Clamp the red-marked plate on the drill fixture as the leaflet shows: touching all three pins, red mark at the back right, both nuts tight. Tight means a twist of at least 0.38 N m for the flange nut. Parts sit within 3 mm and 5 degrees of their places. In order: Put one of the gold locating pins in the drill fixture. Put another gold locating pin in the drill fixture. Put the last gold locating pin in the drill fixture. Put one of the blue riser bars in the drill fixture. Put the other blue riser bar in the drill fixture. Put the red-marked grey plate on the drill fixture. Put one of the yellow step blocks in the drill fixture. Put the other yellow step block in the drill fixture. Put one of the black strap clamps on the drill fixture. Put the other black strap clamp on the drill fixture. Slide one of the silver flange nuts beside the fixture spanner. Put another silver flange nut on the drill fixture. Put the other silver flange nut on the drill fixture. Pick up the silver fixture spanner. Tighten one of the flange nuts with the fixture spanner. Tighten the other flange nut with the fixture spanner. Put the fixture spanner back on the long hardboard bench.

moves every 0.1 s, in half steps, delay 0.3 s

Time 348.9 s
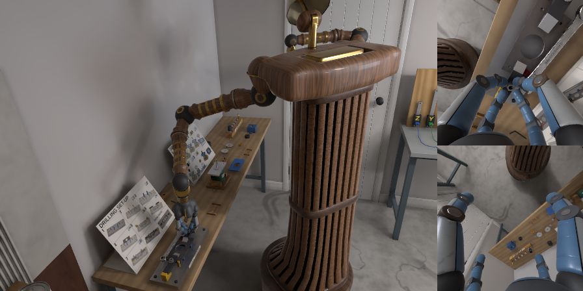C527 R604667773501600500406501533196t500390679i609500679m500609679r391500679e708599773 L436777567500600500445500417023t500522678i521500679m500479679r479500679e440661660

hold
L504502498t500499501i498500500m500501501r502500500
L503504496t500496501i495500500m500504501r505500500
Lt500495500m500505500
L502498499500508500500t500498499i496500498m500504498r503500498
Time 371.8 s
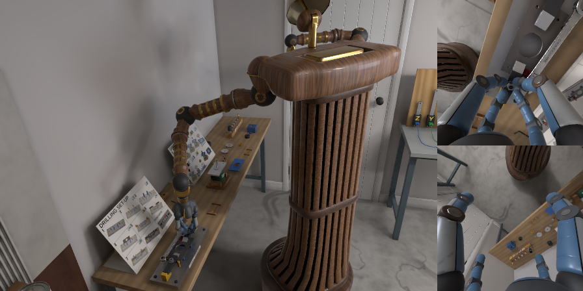C527 R604667773501600500406500533196t500390679i609500679m500609679r391500679e708599773 L436778567500600500445500417022t500521679i521500679m500479679r479500679e440661660

Lt500496500i495500500m500504500r505500500
L502500499
Lt500496500m500504500
L502500499t500497498i494500496m500506497r506500496
L504500498500516500500t500496497i493500495m500507496r507500495
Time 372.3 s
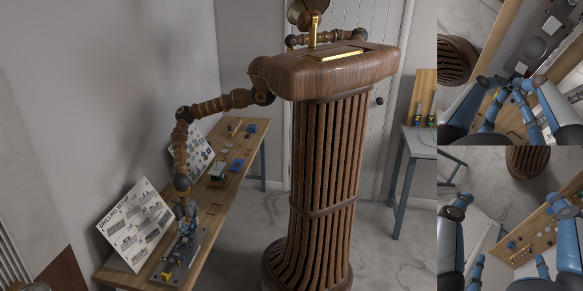C527 R604667773501600500406501533196t500390679i609500679m500609679r391500679e708599773 L436778567500600500446500416019t500519679i519500679m500481679r481500679e440661659

L504504498500556500500t500496498i493500497m500506497r507500497e513526511
L504506498500588500500
L504506498500600500500i497500499
L504506498500602500500i496501498e531556520
L504508498500602500500t500498499i497500498m500503498r505498497
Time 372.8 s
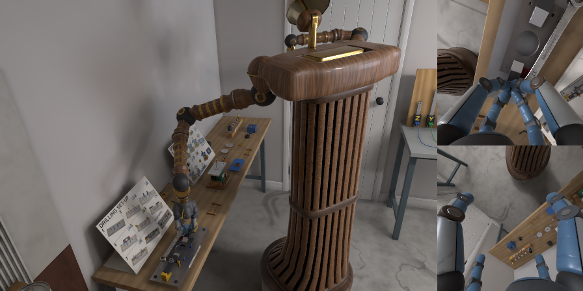C527 R604667773501600500406501533196t500390679i609500679m500609679r391500679e708599773 L436778567500600500424500435008t500515677i512500676m500487677r485501677e441664660

L504508498500604500500
L504508498500606500500e538562512
L504508498502606499500i496500498m501504498r505498498
L504508500502606499500t500497499i495500498m501505498r506498498
L504508500501606502500t500496498i493500497m501506497r507498497
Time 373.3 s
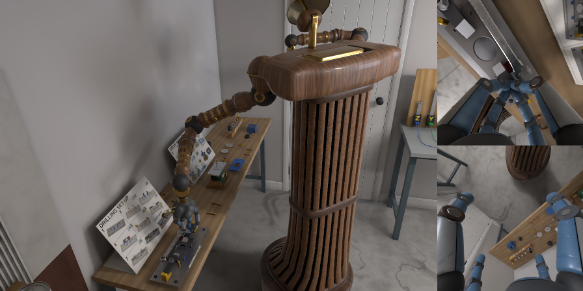C527 R604667773500600500406500533196t500390679i609500679m500609679r391500679e708599773 L436778567500600500404500527006t500514677i512500676m499488676r487502676e449679665

L506508499501606502500t500496498i492500496m500506497r508498496e549564499
L506508499502608499500t500495497i491500495m500507496r509499495e551564494
L506508499502610499500t500496498i492500496m500506497r507499496e557568488
L506508499502610499500t500497498m500505497e561568484
L506508499502610499500t500498499i493501496m500504497r505499497e565566478
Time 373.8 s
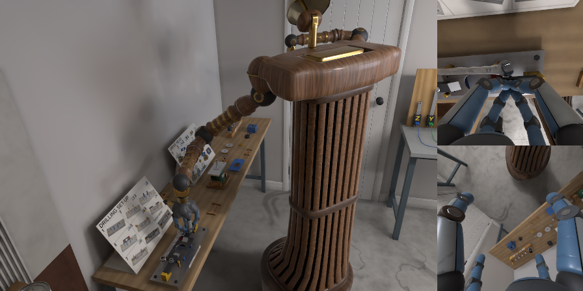C527 R604667773501600500406501533196t500390679i609500679m500609679r391500679e708599773 L436778567499600500473500596004t500513676i512500677m500489676r488501676e461696667

L506508499502612499500e568566471
L505508497502614499500i494501497m500504498e570566466
L505508497499616498500i493501497m500505498e572564461
L505508497500616500500i492501496m500506497r506500497e574558455
L507508496502616499500e572552447
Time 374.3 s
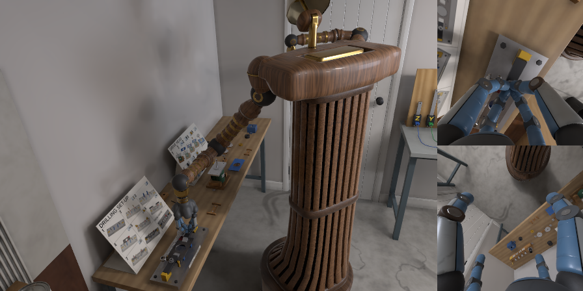C527 R604667773501600500406501533196t500390679i609500679m500609679r391500679e708599773 L435778567500600500572500570004t500512676i513499677m500488676r488500676e478714661

L507508496502616499500e568546444
L507508496502616499500i493502497m501505497e565542444
L505508497500616500500t500499499i494502497r506500497e560534446
L505508497500612500500t500504503i504502503m501496503r496500503e551526451
L505508497500608500500i505502503m501495504e543520457
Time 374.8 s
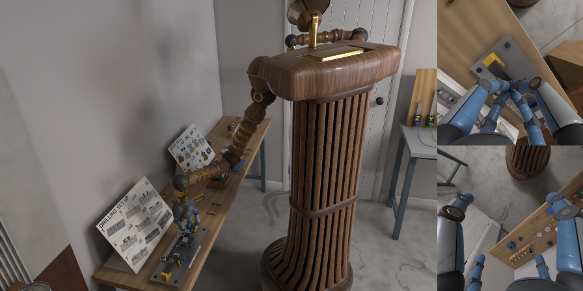C527 R604667773500600500406500533196t500390679i609500679m500609679r391500679e708599773 L435778567500600500594500466004t500512676i512498677m499488676r488500677e497729648

L505510497500588500500i506503503m501496503r495500503
L504510498502546499500m502497502
Li501500500m503496502r495498502
Li499499500r495498503
L499500498500500500500m503497502
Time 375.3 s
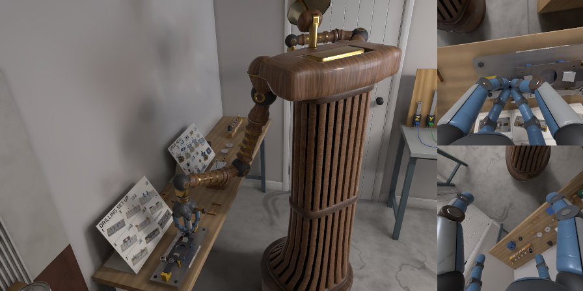C527 R604667773500600500406500533196t500390679i609500679m500609679r391500679e708599773 L436778567499600499528499404010t500516679i517501679m498486678r486501678e509735636

Lm502498501r494498503
Li499500499r496498502
Lm499501499r501500499
Lr503501499
Li501500500
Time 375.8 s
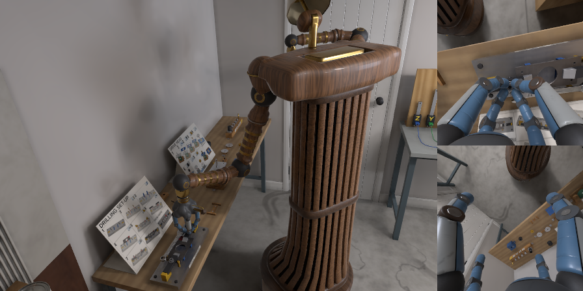C527 R604667773500600500406500533196t500390679i609500679m500609679r391500679e708599773 L436778567499600500526500404014t500516679i516500679m501482680r481499680e509736635

Lt500505500i506500500m499496499r497501499
Lr496500499
L502500499502492499500
L504498498502482499500
L502498499500454500500
L502498499500420500500e477490530
L502498499500400500500
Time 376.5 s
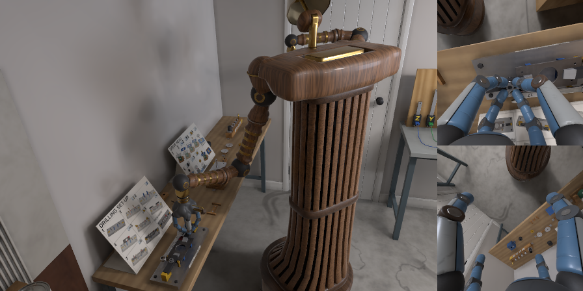C527 R604667773500600500406500533196t500390679i609500679m500609679r391500679e708599773 L436778567500600500531500405022t500521679i521500678m500479678r479500679e508735636

L500500500500390500500e454476551
L499500498499386498500
L500500500501386497500e439460556
L501498497499386498500
L501498497499386498500e434448555
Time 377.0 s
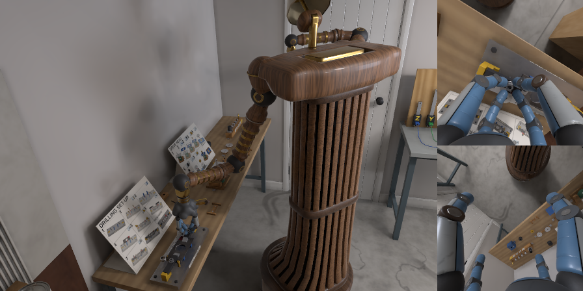C527 R604667773500600500406500533196t500390679i609500679m500609679r391500679e708599773 L436778567499600500592501462023t500521679i521500679m500479678r479500679e498730647

L502498499500386500500
L502498499499386498500e432440547
L502498499499388498500
L499498498499390498500
L501498497499392498500e440432527
